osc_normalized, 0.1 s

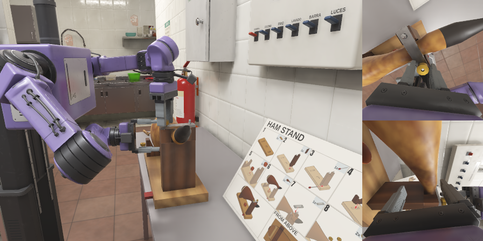R 396 -57 207, 100 2 -1, 0 16 99, 87. L 433 -126 278, 0 0 -100, -44 -90 0, 36. Base. Camera 460 -861 469, 3 97 -25, 100 -3 -1

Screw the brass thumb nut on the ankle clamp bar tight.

[0.000, 0.000, 0.000, 0.000, 0.000, 0.000, -0.86, -0.001, 0.006, 0.000, -0.002, -0.001, 0.326, 0.22, 0.000, 0.000, 0.000]
